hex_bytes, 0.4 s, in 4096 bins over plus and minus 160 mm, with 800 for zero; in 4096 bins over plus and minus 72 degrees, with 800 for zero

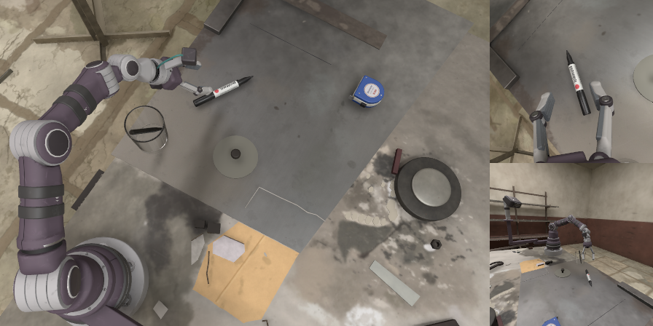R -64 689 395, 59 73 34, 41 9 -91, 48. Camera 801, 4 95 30, 100 -4 0

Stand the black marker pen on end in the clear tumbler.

7A180787B7FB7FD7BB7B9
